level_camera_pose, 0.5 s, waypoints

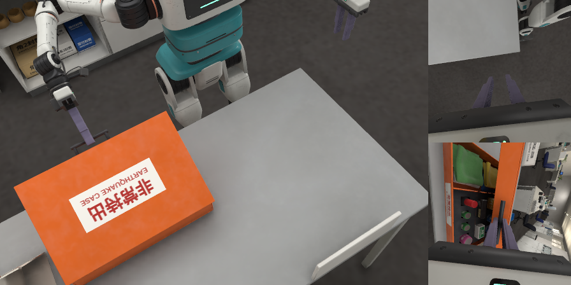R -458 983 678, 41 60 -68, 31 -80 -52, 12. L 374 1007 1112, 0 100 0, -51 0 86, 34. Base. Camera 1253, -7 83 55, 100 8 0
R386746420541560432531420448012 L594752528500600500449500586034 B500500500

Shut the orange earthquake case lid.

R380767429541559431530419449009
